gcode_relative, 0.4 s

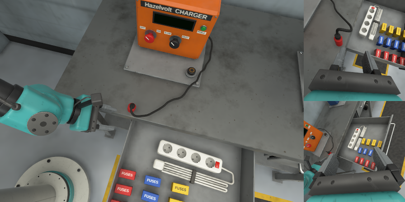R 521 -217 1114, 84 -1 -54, -17 -96 -24, 94. L 631 52 940, 69 -30 -66, -46 -88 -8, 46. Camera 667 -132 1451, 20 34 -92, 91 -41 4

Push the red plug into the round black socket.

T1 G91 G1 X0.0 Y0.1 Z0.0
T2 G91 G1 X24.3 Y39.2 Z-17.6 A1.3 B-0.5 C5.9 S46.5
